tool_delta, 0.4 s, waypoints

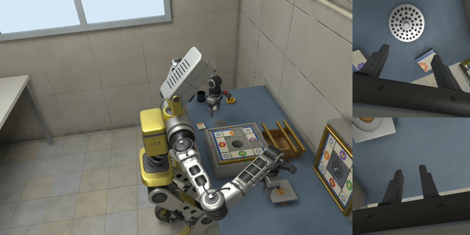R 300 999 765, 0 100 0, 11 0 -99, 28. L 155 1061 1416, 0 100 -1, -59 -1 -81, 74. Base. Camera 1161, -5 61 79, 100 8 0

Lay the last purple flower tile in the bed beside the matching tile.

R500500500500500500500 L423396530501500450500 B500500500
